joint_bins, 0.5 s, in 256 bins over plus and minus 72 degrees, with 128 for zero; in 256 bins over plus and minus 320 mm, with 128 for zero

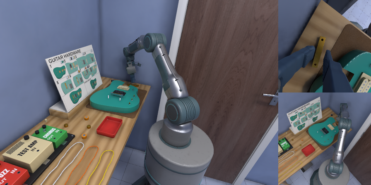R joints 44 46 71 -8 75 -60, 459 -453 48, -24 4 -97, -32 94 12, 27. Torso joints 98. Base. Camera 58 655 575, 26 -84 -47, -94 -34 9

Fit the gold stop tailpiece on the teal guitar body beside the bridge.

129 131 129 129 124 128 77 128 128 128 128
